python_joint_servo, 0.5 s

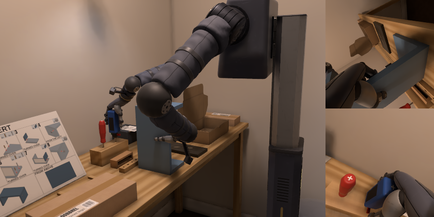R joints 63 8 -88 62 28 -64 88, 655 -11 162, 3 9 -100, 96 -27 1, 72, tips 14 3 124, 24 90 125, 7 91 126, -10 41 65, -21 40 59. L joints 35 51 -108 114 -73 -44 28, 370 89 150, 96 -10 -26, 14 98 14, 10, tips 15 -32 124, 22 -58 125, 6 -56 125, -12 -54 121, -27 -55 110. Torso joints 847. Base. Camera -181 1200 569, 42 -88 -23, -91 -42 -4
right.servo_j([1.095, 0.146, -1.540, 1.087, 0.494, -1.109, 1.531])
right.gripper.move(0.072)
right.move_thumb(0.014, 0.003, 0.124)
right.move_index(0.024, 0.090, 0.125)
right.move_middle(0.007, 0.091, 0.126)
right.move_ring(-0.010, 0.041, 0.065)
right.move_little(-0.021, 0.040, 0.059)
left.servo_j([0.605, 0.882, -1.885, 1.993, -1.279, -0.761, 0.490])
left.gripper.move(0.010)
left.move_thumb(0.015, -0.032, 0.124)
left.move_index(0.022, -0.058, 0.125)
left.move_middle(0.006, -0.056, 0.125)
left.move_ring(-0.012, -0.054, 0.121)
left.move_little(-0.027, -0.055, 0.110)
torso.move(0.847)
base.move(0.000, 0.000, 0.000)

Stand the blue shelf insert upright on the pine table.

right.servo_j([1.157, 0.188, -1.489, 1.209, 0.539, -1.222, 1.498])
right.gripper.move(0.073)
right.move_thumb(0.014, 0.003, 0.125)
right.move_ring(-0.010, 0.040, 0.066)
right.move_little(-0.021, 0.039, 0.060)
left.servo_j([0.605, 0.882, -1.886, 1.993, -1.276, -0.761, 0.486])
left.gripper.move(0.000)
left.move_thumb(0.016, -0.071, 0.105)
left.move_index(0.020, -0.036, 0.115)
left.move_middle(0.005, -0.044, 0.119)
left.move_ring(-0.011, -0.049, 0.119)
